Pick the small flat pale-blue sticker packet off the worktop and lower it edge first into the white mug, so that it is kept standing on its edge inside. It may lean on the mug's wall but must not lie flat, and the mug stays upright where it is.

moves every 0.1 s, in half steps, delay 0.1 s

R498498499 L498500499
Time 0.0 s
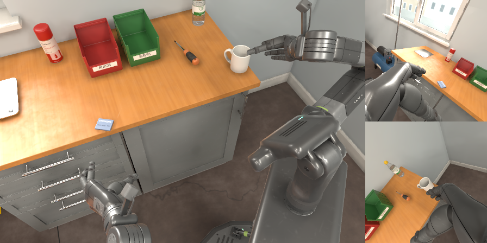C554 R554643424422551536558539572096t515488623i521606624m504606625r487607622l472604602e639648409 L449665334512553584597512478096t515512623i521394624m504394625r487393622l472396602e460689223

hold
Ri501500500r500489501l500498501
Ri502500500m501500500r500458494l502476507
Rm502500500r502436467l506446496
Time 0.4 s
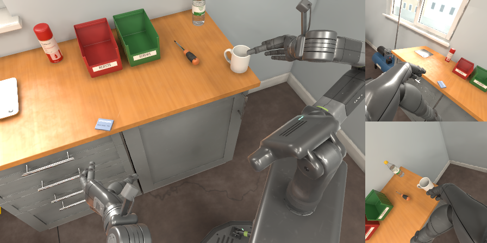C554 R554643424422551536558539572096t515488623i522605624m504606625r487600622l472603603e639648409 L449665334512553584597513478096t515512623i521394624m504394625r487393622l472396602e460689223

Rm502500500r503448447l507438468
Ri501500500r502476454l504461454
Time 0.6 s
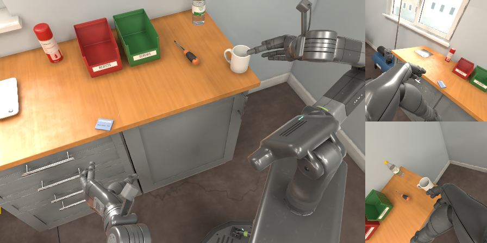C554 R554643424422551536558539572096t515488623i523605624m505606625r488552604l476565606e639648409 L449665334512553584597513478096t515512623i521394624m504394625r487393622l472396602e460689223

Rr501496475l501488464
Rl500500483
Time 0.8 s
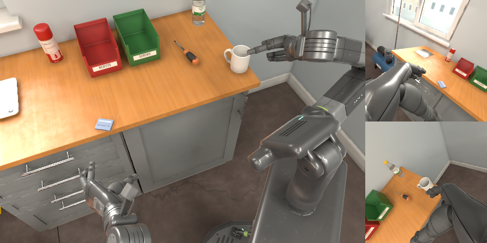C554 R554643424422551536558539572096t515488623i523605624m506606625r490540571l478538570e639648409 L449665334512553584597513478096t515512623i521394624m504394625r487393622l472396602e460689223

Rr500500498
Rr500500498l501500496
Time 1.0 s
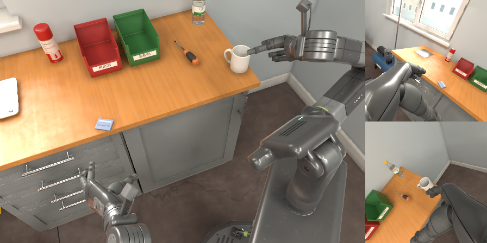C554 R554643424422551536558539572096t515488623i524605624m506606625r490540568l478539562e639648409 L449665334512553584597513478096t515512623i521394624m504394625r487393622l472396602e460689223

Li501500500r500511501l500502501
Li502500500m501500500r500542494l502524507
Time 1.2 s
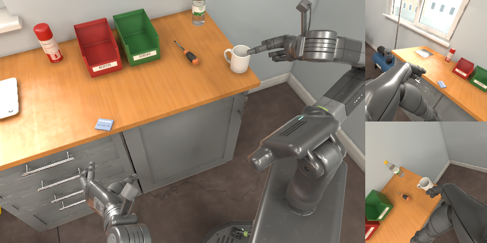C554 R554643424422551536558539572096t515488623i524605624m506606625r490540567l478539560e639648409 L449665334512553584597513478096t515512623i521394624m504394625r487393622l472396602e460689223

Lm502500500r502564467l506554496
Lr503553448l507562468
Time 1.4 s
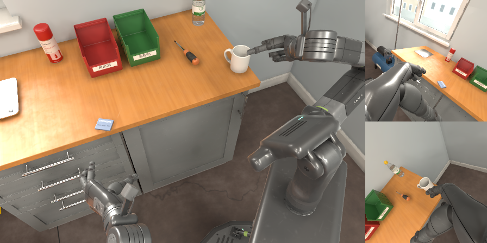C554 R554643424422551536558539572096t515488623i524605624m506606625r490540566l479539559e639648409 L449665334512553584597513478096t515512623i522395624m504394625r487421621l473409608e460689223

Li501500500r502525453l504539454
Lr501504475l501512464
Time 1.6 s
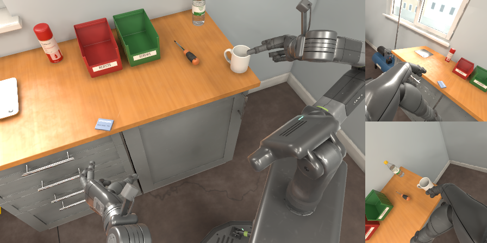C554 R554643424422551536558539572096t515488623i524605624m506606625r490540566l479539559e639648409 L449665334512553584597513478096t515512623i523394624m506394625r490460582l478458588e460689223

Ll501500485
Ri500498501 Li500502501r500500497l501500494
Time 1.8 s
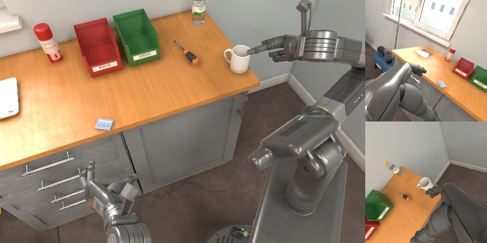C554 R554643424422551536558539572096t515488623i524605624m506606625r490540566l479539559e639648409 L449665333512553584597513478096t515512623i524395624m506394625r490460568l478461564e460689223

R494500513501496498500t500506501i500491501m500494500e502508501 L494500501501500496500t500494501i500509501m500506500
R488502533501490498500t500511501i500487501m500488500e506516499 L492504502503500492500t500489501i500514501m500512500
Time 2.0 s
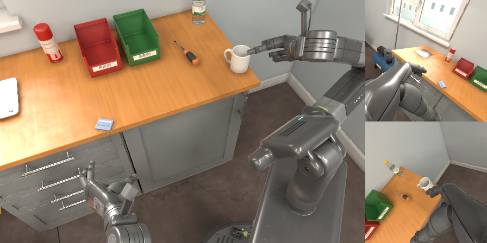C554 R554643424422551536558539572096t515488623i524605625m506606625r490540566l479539559e639648409 L449665334512553584597512478096t515512623i524395625m506394625r490460567l479461562e460689223

R479504556504480498500t500508501i500493500m500488500e514526493 L485510504503500488500t500489501i500512500m500512500l500500499
R469506574507472497500t500506500i500497500m500495500e511530498 L479514505502498482500t500488500i500510499m500512500
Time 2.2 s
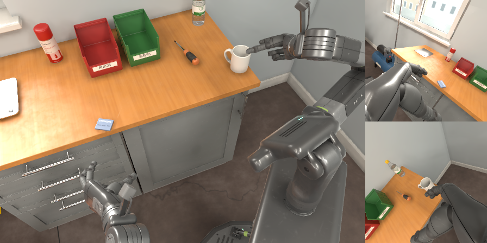C554 R553643428421552532555538574086t515496624i524594626m506598625r490540566l479539559e640651409 L448666334514552584597509478085t515504624i524406626m506402625r490460566l479461560e460690223

R461510580511466495500t500502500e500540514 L476516508503498478500t500487500i500511500m500512500
R451514580513464495500t500511501i500494500m500496500r500500499l500500499e488538525 L476518510505498475500t500487500i500512500m500512500
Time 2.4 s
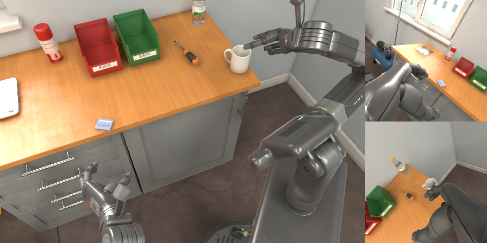C554 R549644436418552525547535581082t515498624i524594626m506595625r490540566l479539559e640655410 L446667334517550585598503479072t515498624i523412625m506409625r490460566l479461560e460690224

R444518568516464494500t500503500i500498500m500497500r500501500l500500501 L474520514505500475500t500487500i500513500m500512500
R437520557518464495500t500510501i500497500m500495500r500500499l500500499 L472520513505500475500t500489500i500512500m500512500
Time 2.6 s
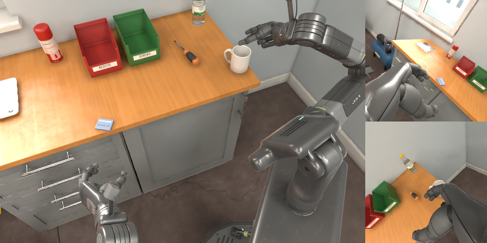C554 R544646444417553517537531588075t515503625i524591626m506593625r490540566l479539559e639658413 L444669336521547586598495479056t515490624i523420625m506417625r490460566l478461560e460692225

R435522543521466495500t500497500i500502500m501500500r500500501l500500501 L472520513505498475500t500490500i500512500m501512500
R432524533523466494500m500501500 L474518514504498473500t500491500i500505500m501512500
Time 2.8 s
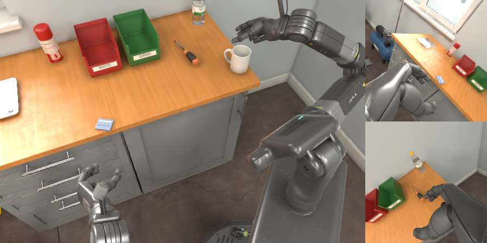C554 R538648449416553509526525593070t515506625i524591626m506591625r490540566l478539559e637660415 L442671337525544587597487479042t515483624i524427625m506424625r490460566l478461560e460693226

R428524524523468494500t500495499 L475520515504498473500t500491500i500505500m500505500
R426528517523468494500 L474520516504498473500t500497500m500504500
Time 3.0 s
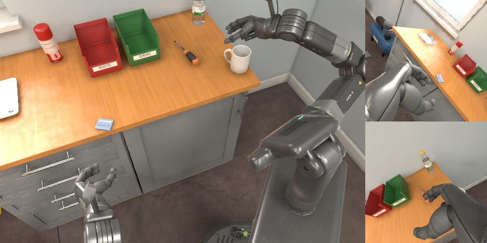C554 R532651452416555504515516597075t515503625i524592626m506592625r490540566l478539560e635660418 L439672339528540587595478479031t515478624i524431625m507431625r490460566l478461560e460694228

R424528509524468492500 L475522519505496475500t500497500
R423530503524470492500 L477522520504496476500t500497499i500502499m500504499
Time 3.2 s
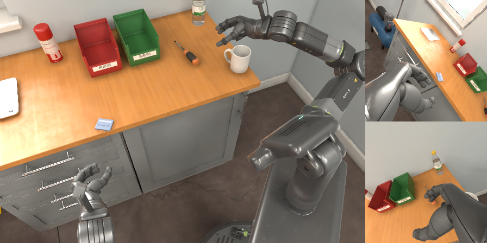C554 R524654453418557499504509600076t515501624i524592626m506593625r490540567l478539560e631661421 L437675341531536588593469480027t515475624i524433625m506432625r490460566l478461560e459696230

R423530496526470494500 L477522520502498475500t501490498i500505499m500506498r500499498l500500498
R421532492527470492500 L477522523502498475500t500498500i500501500m500501500r500499500l500500499
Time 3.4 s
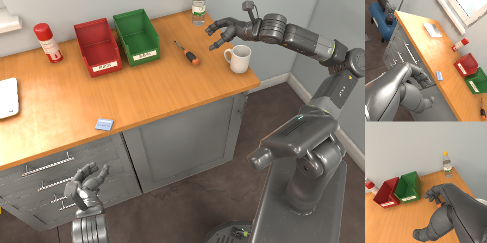C554 R517657454420559495494500600076t515501624i524592626m506593625r490540567l478539560e627662424 L435677343533532589590462481023t515473624i523435625m506435625r490460566l478461560e459697233

R421530485527472492500 L476522525502496475500t500501501i500498501m500498501
R419534481526472491500 L476522528504496473500r500500501l501500501
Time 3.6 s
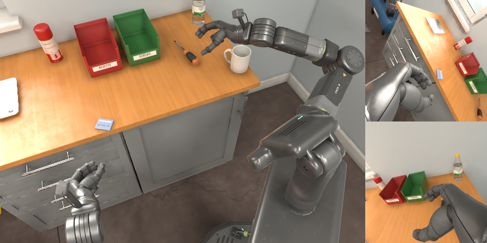C554 R509660453422562492483491598076t515501624i524592626m506593625r490540567l478539560e622663428 L433679346535529589587454481018t516469624i524436625m506436625r490459565l478461559e458698236

R418534475526472491500 L476522528504496473500
R417534473527472489500 L476522528505496475500
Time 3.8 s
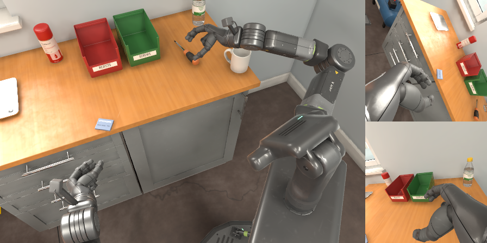C554 R501664451425566490473483595076t515501624i524592626m506593625r490540567l478539560e616665431 L430681349536524590582446481023t515472625i524434626m506434625r490459566l479461559e458699239

R416534467528472490500 L477524530504496476500
R415534464528474490500 L478524533502496475500
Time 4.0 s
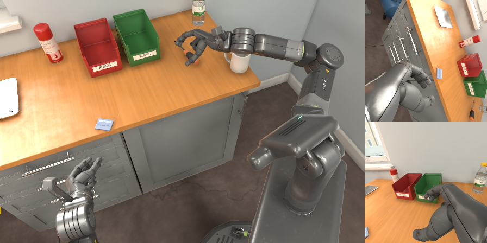C554 R492668448429570490463476590076t515501624i524592626m506593625r490540567l478539560e609668435 L428683352537519591577439482023t515472625i524434626m506434626r490460566l479461560e458700242

R415534462527474489500 L479524534502496475500
R416534460528474487500 L481524535502496475500
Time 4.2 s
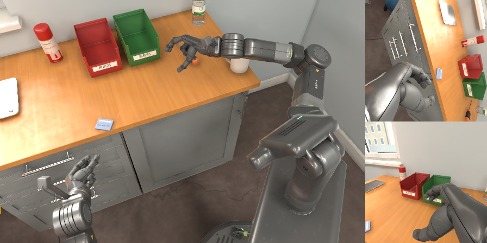C554 R484672445432573490454469583076t515501624i524592626m506593625r490540567l478539560e600672438 L426686356537516591572433482023t515472625i524434626m506434626r490460566l479461560e457701247

R415536454528474487500e411528517 L480524537502494475500
R414536452528474487500e410524511 L479524539502494475500
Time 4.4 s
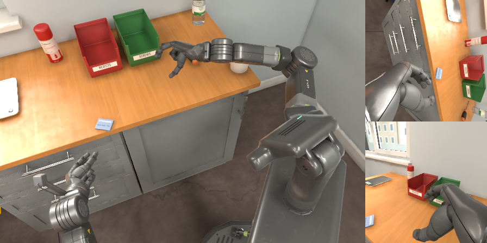C554 R475676441437577491445464575076t515501624i524592626m506593625r490540567l478539560e591676440 L423689360537512592566427482023t515472625i524434626m506434626r490460566l479461560e457702251

R416534450528474487500e409526506 L480524540502494475500
R414536449529476486500 L481524543502494475500
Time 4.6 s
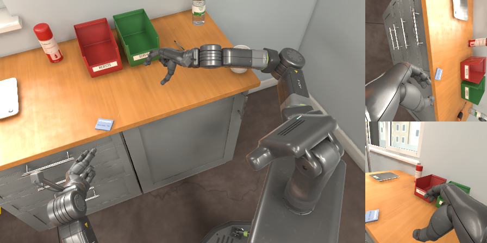C554 R467680436441581493437460566076t515501624i524592626m506593625r490540567l478539560e582678441 L421691364536508593560422483023t515472625i524434626m506434626r490460566l479461560e457702255

R412536445529476486500 L480524547502494475500
R413538443527476485500 L480526547502494475500
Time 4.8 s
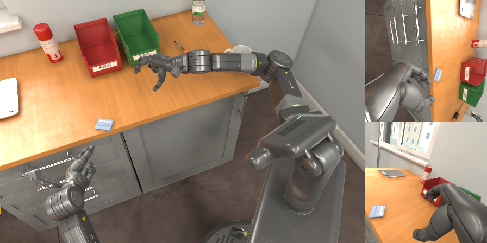C554 R458684432446584496429457556076t515501624i524592626m506593625r490540567l478539560e571681440 L419694369535504594553417484023t515472625i524434626m506434626r490460566l479461560e457702261

R412540440527474485500e405506484 L481528550502494475500
R412538440527476485500e404500478 L481526550504492476500
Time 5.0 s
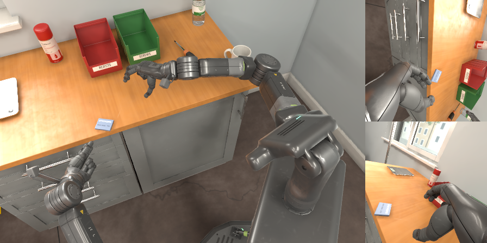C554 R449689426451587500422457545076t515501624i524592626m506593625r490540567l478539560e561682438 L417697374534500594545412484023t515472625i524434626m506434626r490460566l479461560e457702267

R415536440526476486500e405498472 L482524551504492476500
R418536439525478485500 L482526551503492478500
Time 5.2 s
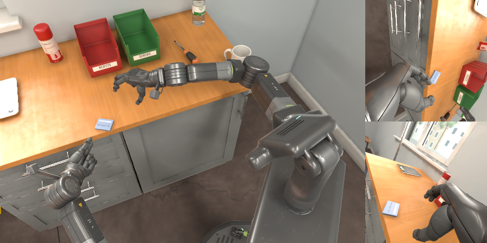C554 R440693421456590504416457534076t515501624i524592626m506593625r490540567l478539560e552681436 L415699380531496595538409484023t515472625i524434626m506434626r490460566l479461560e458701273

R431530448522482489500 L487520544501494481500
R448524460518486491500 L489516534501494484500
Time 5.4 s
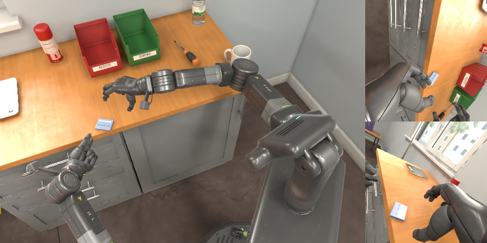C554 R432697415460591508412459524076t515501624i524592626m506593625r490540567l478539560e543681432 L413702385528493596531406484023t515472625i524434626m506434626r490460566l479461560e459700278

R469512474511490495500 L495508521
R487502487504496498500
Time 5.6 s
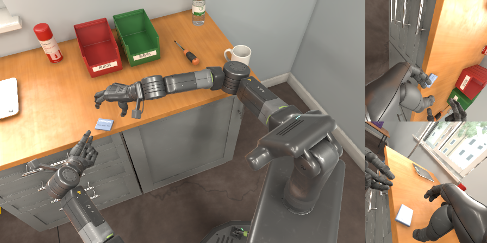C554 R427700412463592512410461518076t515501624i524592626m506593625r490540567l478539560e539681430 L411704388526491596526405484023t515472625i524434626m506434626r490460566l479461560e460699282

L501498498500500500500
L502496497
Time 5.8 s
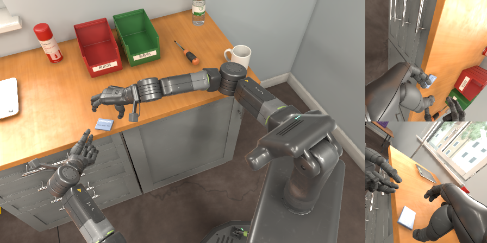C554 R426700411463592512409461516076t515501624i524592626m506593625r490540567l478539560e538681430 L411704389526491596526405484023t515472625i524434626m506434626r490460566l479461560e460699282

hold
hold
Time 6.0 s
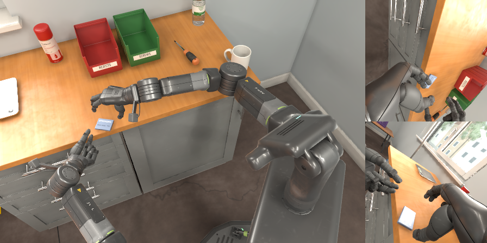C554 R426700411463592512409461517076t515501624i524592626m506593625r490540567l478539560e538681430 L411704389526491596526405484023t515472625i524434626m506434626r490460566l479461560e460699282

hold
R502496497 L502494497
L502494494
hold
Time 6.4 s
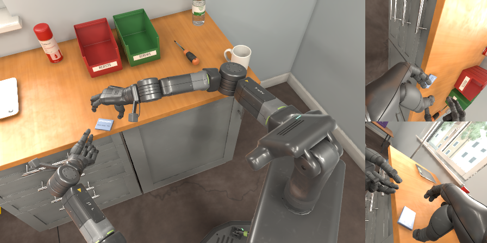C554 R426700411463592512409461517076t515501624i524592626m506593625r490540567l478539560e538681430 L411704389526491596526405484023t515472625i524434626m506434626r490460566l479461560e460699282

R502496497
hold
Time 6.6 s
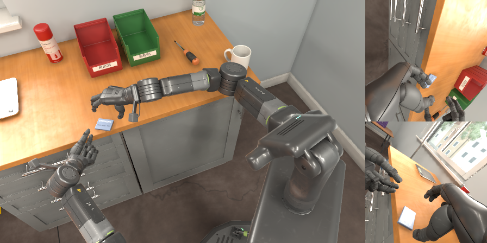C554 R426700411463592512409461517076t515501624i524592626m506593625r490540567l478539560e539681430 L411703389526491596526405484023t515472625i524434626m506434626r490460566l479461560e460699282

hold
R498498499498500492500t500501500i500501500
R494500501494500484500i500499500m500499500
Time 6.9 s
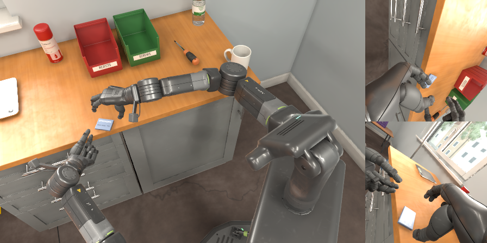C554 R426700411463592512409461517076t515501624i524592626m506593625r490540567l478539560e538681430 L411704389526491596526405484023t515472625i524434626m506434626r490460566l479461560e460699282

R486506503492498476500
R484514506491498470500
